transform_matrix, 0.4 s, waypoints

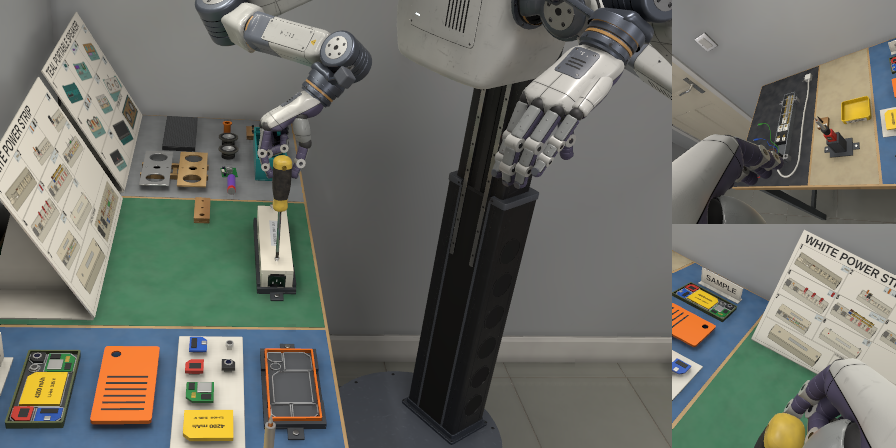R 420 -45 229, 13 23 -96, 87 -50 -1, 14, tips 15 26 124, 15 67 125, 6 45 63, -10 43 56, -22 41 51. L 428 455 466, 0 0 -100, -100 0 0, 96, tips 15 12 123, 21 -106 124, 4 -106 125, -13 -107 122, -28 -104 102. Base. Camera 1181 961 846, -58 -65 -49, -78 62 10
right matrix: 0.484 0.866 0.127 0.420 0.834 -0.500 0.232 -0.045 0.264 -0.007 -0.964 0.229; gripper: 0.014; thumb: 0.015 0.026 0.124; index: 0.015 0.067 0.125; middle: 0.006 0.045 0.063; ring: -0.010 0.043 0.056; little: -0.022 0.041 0.051
left matrix: -0.001 -1.000 0.000 0.428 -1.000 0.001 0.000 0.455 0.000 0.000 -1.000 0.466; gripper: 0.096; thumb: 0.015 0.012 0.123; index: 0.021 -0.106 0.124; middle: 0.004 -0.106 0.125; ring: -0.013 -0.107 0.122; little: -0.028 -0.104 0.102
base: 0.000 0.000 0.000

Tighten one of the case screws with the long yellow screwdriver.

right matrix: 0.254 0.965 0.064 0.422 0.930 -0.262 0.258 -0.043 0.266 -0.006 -0.964 0.239; gripper: 0.001; thumb: 0.017 0.051 0.115; index: 0.019 0.043 0.117; middle: 0.006 0.045 0.064; ring: -0.010 0.042 0.057; little: -0.022 0.041 0.052
